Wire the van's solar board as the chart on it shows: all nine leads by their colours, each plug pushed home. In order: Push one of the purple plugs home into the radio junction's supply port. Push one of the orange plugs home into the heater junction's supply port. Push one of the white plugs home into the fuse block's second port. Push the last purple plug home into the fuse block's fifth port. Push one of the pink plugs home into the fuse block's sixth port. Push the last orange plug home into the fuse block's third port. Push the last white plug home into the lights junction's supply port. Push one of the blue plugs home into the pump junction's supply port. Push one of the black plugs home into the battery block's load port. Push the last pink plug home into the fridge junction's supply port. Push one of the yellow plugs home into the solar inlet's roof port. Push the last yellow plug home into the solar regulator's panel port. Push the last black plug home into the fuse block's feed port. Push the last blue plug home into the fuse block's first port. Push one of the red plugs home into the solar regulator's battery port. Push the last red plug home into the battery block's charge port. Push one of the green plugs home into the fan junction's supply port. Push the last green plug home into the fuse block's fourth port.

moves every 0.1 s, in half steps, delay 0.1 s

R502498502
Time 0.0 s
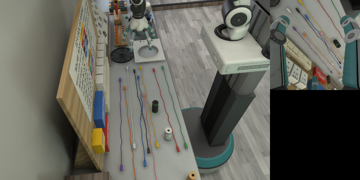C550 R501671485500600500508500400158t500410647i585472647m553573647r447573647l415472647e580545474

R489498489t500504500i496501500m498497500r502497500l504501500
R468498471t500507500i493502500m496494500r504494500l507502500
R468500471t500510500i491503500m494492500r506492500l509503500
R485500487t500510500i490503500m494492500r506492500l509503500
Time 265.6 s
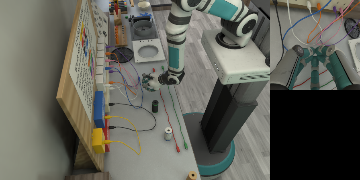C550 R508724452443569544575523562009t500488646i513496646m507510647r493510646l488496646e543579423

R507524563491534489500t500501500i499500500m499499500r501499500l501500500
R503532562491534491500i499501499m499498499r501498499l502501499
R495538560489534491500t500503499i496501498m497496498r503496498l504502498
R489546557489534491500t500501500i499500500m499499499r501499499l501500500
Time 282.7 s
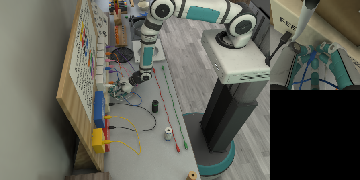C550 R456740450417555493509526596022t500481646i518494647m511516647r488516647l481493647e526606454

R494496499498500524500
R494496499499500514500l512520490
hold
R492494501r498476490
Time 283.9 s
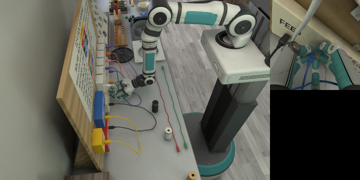C550 R456740450409541492505528596025t500479646i518494646m511516646r488519647l480492647e524613455

R526510504499500506500r496503500
R526514504499500508500t500505500i494502500m497496500r503496500l505502500
R522514504499500508500t500509500i490503500m494492500r506492500l509503500
R514512503499500506500t500512500i488504500m493491500r508490500l512504500
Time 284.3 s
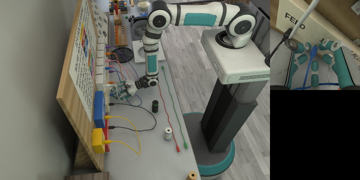C550 R461742450407537492503529596036t500474647i524492647m515521646r484522647l475492647e524617455

R506512502500500504500t500506500i494502500l508503500
R502508502t500505499i494502499m497496499r503495499l506502499
Ri496501498r502497498l503501498
R500498500t500506498i492503496m496495497r504494496l507502496
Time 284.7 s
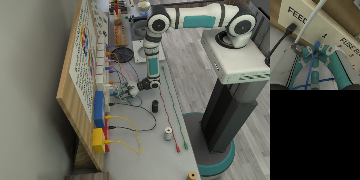C550 R462745450406534492502529596014t500485647i514495647m509512646r491512647l486495647e524622456

R498496500t500502500i499500500m499498500r501498500l502501500
R494494499t500501499i498501499m499498499r501498499l502501499
R488494499t500504498i493502497m496495497r504495497l506502497
R484494499t500499500i501500500m500501500r500501500l499500500
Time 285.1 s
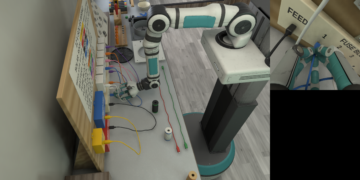C550 R461745450406534492502529596009t500487646i511497646m508511646r493510646l488496646e524622455

R478494498t500502500i497501499m498497499r502498499l503501499
R474496500t500504498i494502497m497495497r504495497l506501497
R476498500
R478496500t500506497i492502496m497492496r506493496l508502496
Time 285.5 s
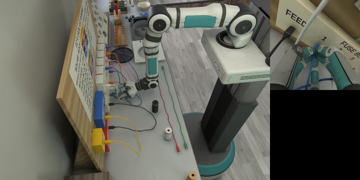C550 R459745450407535492503529596009t500487646i511497646m506511645r492510646l488497646e524621455

Ri491502495m496492496r506492495l509502495
R486498501t500507496i490503494m496491495r507491494l510503494
R492498499
R496498500t500505497i492502495m497493496r506493495l508502495
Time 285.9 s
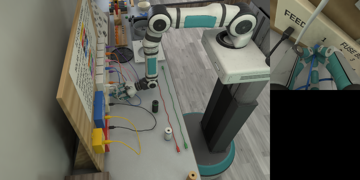C550 R459744450406535492503529596008t500488646i510497645m505511645r492509646l489497645e524621455

R500500502t500496499i503499499m503501499r500502498l498499499
R502498502t500485501i515495501m510511501r492512501l486495501
R504498500t500485501i518494502m512514502r490516502l482494502
R510492501500500498500t500485501i517494502m512514502r490514502l484495502
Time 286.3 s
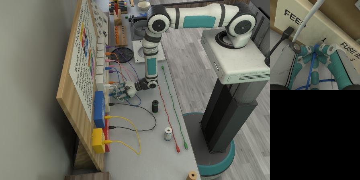C550 R458745450406534492502529596022t500479646i517495645m510515645r489514645l483494645e524622455

R516482503501500494500t500493500i509497501m506508501r495508501
R520468504501500492500m502503500
R524456502501500492500l499500500
R520460502501500494500
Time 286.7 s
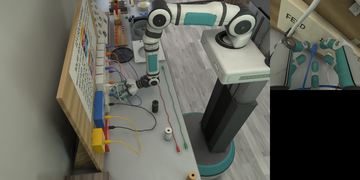C550 R462740450408538492504528596045t500469646i529491647m518525646r482525647l470490647e524616455

R510480503
hold
hold
hold
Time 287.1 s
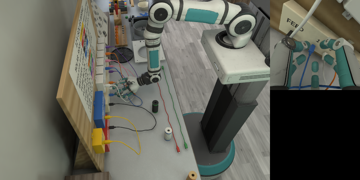C550 R464736450409540492504528596046t500469646i529491647m518525646r482525647l470490647e525609455

R532478503498510498500
R564460505498520496500
R582454505500528496500
R588458505500534496500
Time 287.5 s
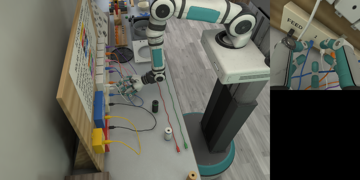C550 R473731451409542501515529595046t500469646i529491647m518525646r482525647l470491647e526604452

R586466509500536496500
R581478513500538496500
R577486518499538494500
R574492524499538494500
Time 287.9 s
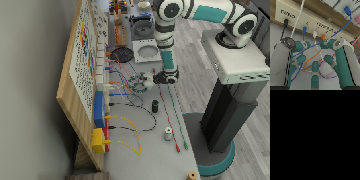C550 R491725454415546525540528587046t500469646i529491647m518525646r482525647l470491647e530596437

R569500536499538494500
R566506548499538494500
R561510561497538494500
R556514575497538494500
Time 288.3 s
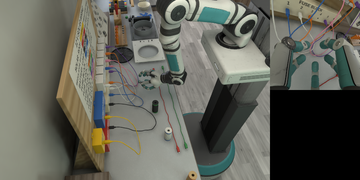C550 R506725463427550546564527572046t500469646i529491647m518525646r482525647l470491647e533594428

R547518586497538494500
R540522592495538494500
R532526595494538496500
R526528597494538496500
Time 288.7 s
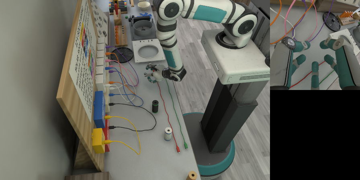C550 R516730482445555562583526550046t500469646i529491647m518525646r482525647l470491647e530596438

R520534596494538496500
R514538592496536498500
R511546581496534498500
R506550569494532498500
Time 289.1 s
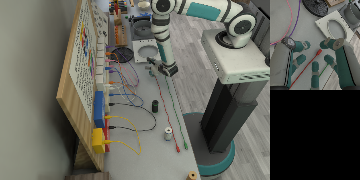C550 R521739503466559573594525524046t500469646i529491647m518525646r482525647l470491647e527600457

R504546550496526498500
R501538534498518500500
R501522516498510500500
R502506504
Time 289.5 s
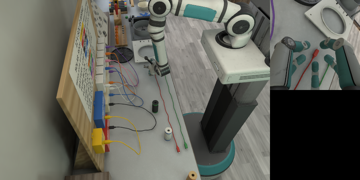C550 R521749513479561576597525506046t500469646i529491647m518525646r482525647l470491647e526608467

hold
hold
R510512519500506500500
R519526538500514500500
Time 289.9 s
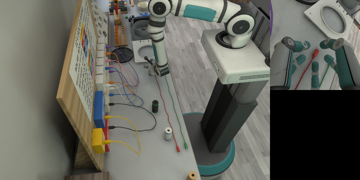C550 R522749514480562576597524505046t500469646i529491647m518525646r482525647l470491647e526609467

R520534544500516500500
R517536538500514500500
R510534523
R505530510t500501501i498501500m499499501r501498500l502501500
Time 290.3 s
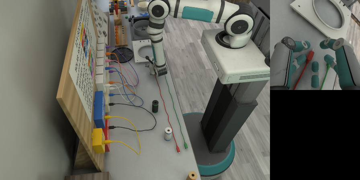C550 R526757523489562578597524494046t500469646i529491647m518525646r482525647l470491647e527616475

R502518504t500504501i495502500m498496501r503495500l505502500
R502506500t500505500i495502500m497496500
Rt500506500i494502500m496495500r502495500l504502500
R502502500t500506500i494501500m496495500r502495500l504502500
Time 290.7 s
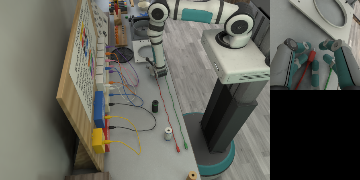C550 R526761523489562578597524494037t500473647i525492647m516522647r486521647l476491646e527620476

R502502500t500505500i494501500m497495500r503495500l504502500
R502502500t500506500i494502500m496495500r503495500l504502501
Rt500506499i494502499m496495499r499500499l499501500
R500500502t500506499i494502499m496495499r498501499
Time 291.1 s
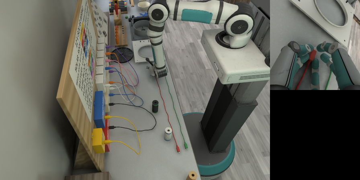C550 R526761523489562578597524494025t500480647i519494647m512517647r489518647l480492647e527621476

Rt500505499i494502499m496495499
R502498500500502500500t500498500i502499500m501501500r501497500l502503500
R502494500r501496500l503503500
R502488500i504499500r501495500l504503500
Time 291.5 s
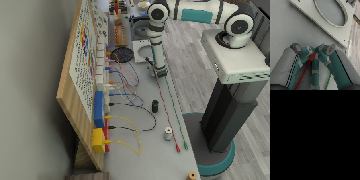C550 R526761523490562578597524494020t500484646i515495646m509513646r488519647l479492647e527621476

R502476500l504503499
R502464500r501495499l504504499
R502452500r500495499
R502442502r500494499
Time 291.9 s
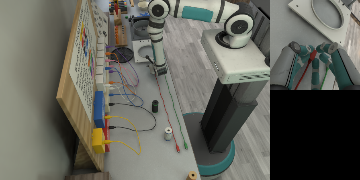C550 R526755523490562578597524494022t500481646i518494646m511515647r489518647l481492648e527616476

R500434504l503505498
R497428510r499493498
R492428521
R487432533r499493497l503506497
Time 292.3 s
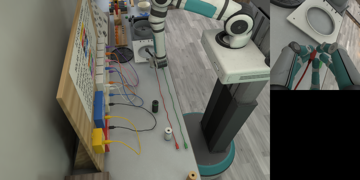C550 R525740525489562578597524494022t500481646i518494646m511515647r490517648l482492648e530602476

R483436539
R483436539
R483434539r498492497l503507498
R485434539
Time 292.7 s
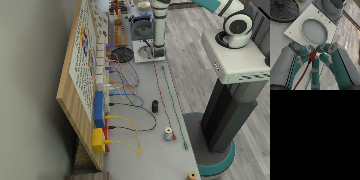C550 R521726533490562578597524494022t500481646i518494646m511515647r490517647l482492647e537588480

R485436541
R483436541r498492497l503508497
R483434539
R485434539
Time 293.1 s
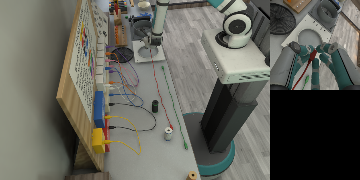C550 R517712542490562578597524494022t500481646i518494646m511515647r489517647l482493647e545576483

R483436539r498491497l504508497
R483436539l504509497
R483436539
R485434539r497490497
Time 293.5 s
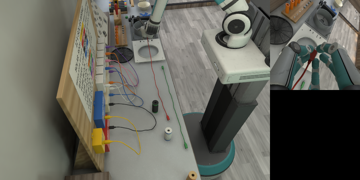C550 R513697551490562578597524494022t500481646i518494646m511515647r489517647l481493647e554566483

R485434539
R485436537l504510497
R485444533
R488456525r497489497
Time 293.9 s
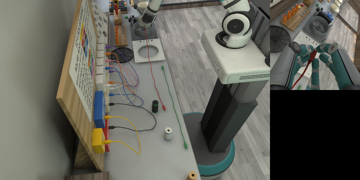C550 R509683559490562578597524494022t500481646i518494646m511515647r489517647l481493647e562559483

R495474516l505510496
Rr498489496
Rl505511496
Rr498488496
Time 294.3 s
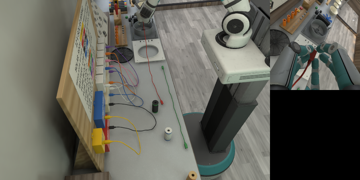C550 R507679562490562578597524494022t500481646i518494646m511515647r488517647l481493647e564557483

Rr498488496l506511496
hold
R504498498
Rl506512495
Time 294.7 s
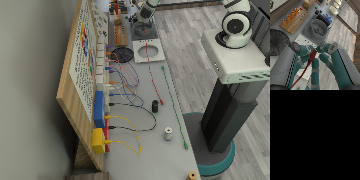C550 R507679562490562578597524494022t500481646i518494646m511515647r488517647l481493647e564557483

R504498498r498487495
hold
Rl506512495
hold
R501490486500494500500r499487495l507513495
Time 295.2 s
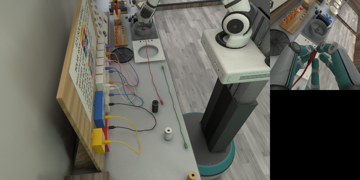C550 R508679562490562578597524494022t500481646i518494646m511515647r489517647l481493647e564557483

R497474462500486502500r499486495
R493470435500480502500
R493484413500476500500
R490498403500474500500l507514494
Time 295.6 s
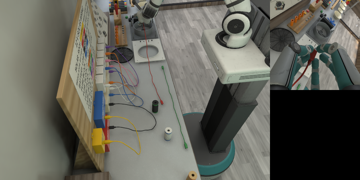C550 R506675551480562576597525505022t500481646i518494646m511515647r489516647l481493647e568553478

R490506403500474500500
R490510403500474500500r498485494
R490512403500474500500
R490516403498474500500
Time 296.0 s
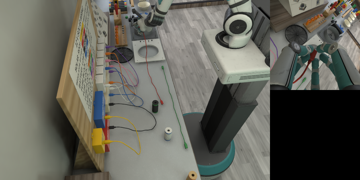C550 R503677529465561571594524525022t500481646i518494646m511515647r489516647l482493647e571549469

R490516405498474500500
R490516405500474500500l507515494
R490516405500474500500
R488518405498474500500r498484494
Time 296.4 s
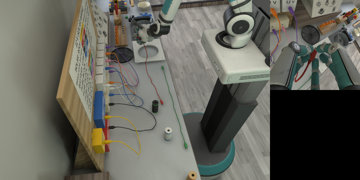C550 R500681507452561563587524543022t500481646i518494646m511515647r489516647l482493647e570549462

R488518407498474502500
R488518407498474502500l507515493
R488518407500474500500
R488516407500474500500r498484493
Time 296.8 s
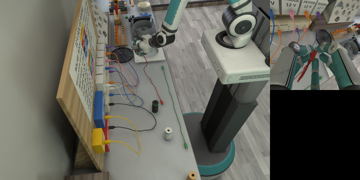C550 R496685485441561552577525559022t500481646i518494646m511515647r489516647l482493647e567550454

R486518406498474500500r498483493
R486518406498472500500l508516494
R486516408500472500500
R486516408500474500500
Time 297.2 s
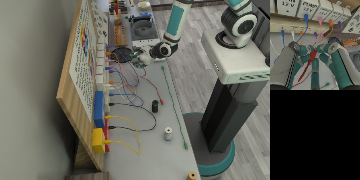C550 R492689463431561539563524573022t500481646i518494646m511515647r489516647l481493647e563552445

R486518406498474500500
R484518406498474500500
R483518410498474500500r497483493l508517493
R481518410498472500500
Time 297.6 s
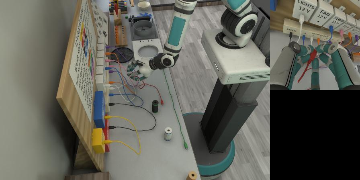C550 R488693441425561525548524584022t500481646i518494646m511515647r489516647l482493647e560556436

R477516410498472500500
R473518411500474500500r497482493
R469520413500474500500l508517492
R462520421498474500500
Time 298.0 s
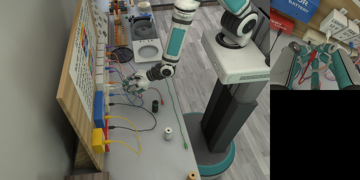C550 R482698420422562510530524592022t500481646i518494646m511515647r489516647l482493647e558561428

R457518434498474500500
R456514450498478500500l508518492
R456512468498484500500
R469506485500490500500r497481493
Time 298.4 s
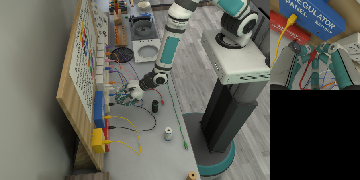C550 R472702406421562496514524596022t500481646i518494646m511515647r489516647l482493647e553567424

R488500497
hold
hold
Rr497480492
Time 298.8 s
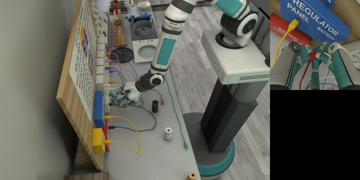C550 R469703404422562494511524596022t500481646i518494646m511515647r489516647l482494647e551569424

Rl508518492
R499498506
hold
Rr497480491l508519492
hold
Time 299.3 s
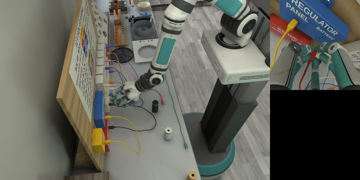C550 R469703405422562494511524596022t500481646i518494646m511515647r489516647l482493647e551569424

hold
Rr497479491
R496498502
R486496501
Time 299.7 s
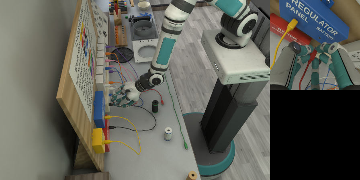C550 R469703404422562494511524596022t500481646i518494646m511515647r489516647l482493647e551569424

R480498500
R476498502
R478498500
R482498500l509520492
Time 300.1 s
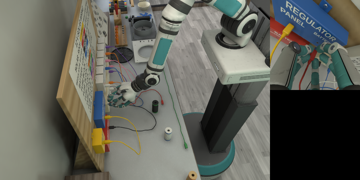C550 R464703404422562494511524596022t500481646i518494646m511515647r489516647l482493647e549570425

R488496501498500502500
R492496501
R494498501r496478491l509520491
R494498501
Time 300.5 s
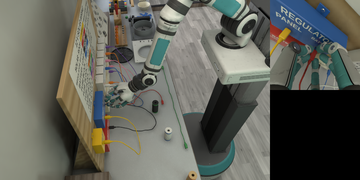C550 R461703404421561493511525596022t500481646i518494646m511515647r489516647l481494647e548571425

R494496501500500502500
R494496501500500504500
R496498502499500512500
R496498502498500522500
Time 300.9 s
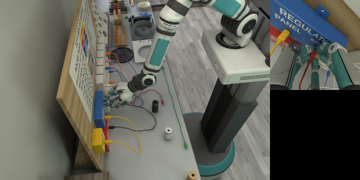C550 R460703404420560493510525596022t500481646i518494646m511515647r488516647l481494647e548572425

R496498502498500528500r497477490l511520490
R496496502497500530500r498477490
R496496502498500524500
R494496501499500514500
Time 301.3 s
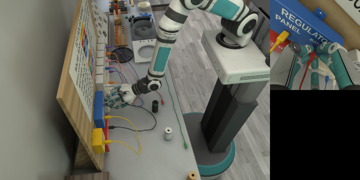C550 R460703404411545492506528596022t500481646i518494646m511515647r488516647l480494647e545577422

Rl512520489
Rr499477489l513520489
hold
Rt500503500i497501500m498497500r500493497l504506497
R496496502t500501500i498501499m498497499r502495498l505503498
Ri499500499m499499499r502495498l504503498
